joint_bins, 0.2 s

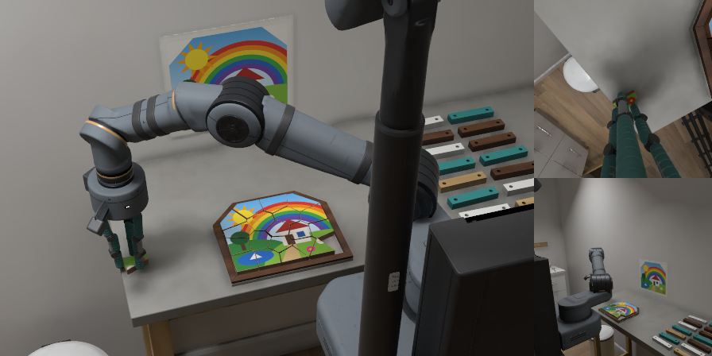R joints -7 -56 60 55 -22 77 32, 439 457 805, 0 0 -100, 16 -99 0, 28. Torso joints 676. Base. Camera -728 488 1947, 74 -19 -64, -27 -96 -2

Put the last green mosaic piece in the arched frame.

127 129 125 128 127 131 127 1 128 128 128 128
